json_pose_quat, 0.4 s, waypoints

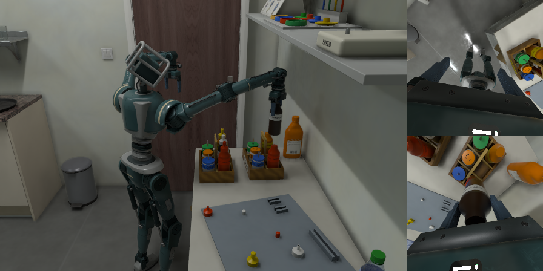R 488 -570 385, 0 0 -100, 99 15 0, 66. L 334 113 415, 0 0 -100, 0 -100 0, 110. Base. Camera -957 -1454 982, 65 65 -41, 70 -71 -1
{"right": {"position": [0.488, -0.570, 0.385], "rotation": [0.002, 0.652, 0.758, 0.000], "gripper": 0.066}, "left": {"position": [0.334, 0.113, 0.415], "rotation": [0.000, -1.000, 0.000, 0.000], "gripper": 0.110}, "base": [0.000, 0.000, 0.000]}

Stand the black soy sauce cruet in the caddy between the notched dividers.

{"right": {"position": [0.517, -0.535, 0.382], "rotation": [0.000, 0.493, 0.870, 0.001], "gripper": 0.063}, "left": {"position": [0.334, 0.114, 0.415]}}
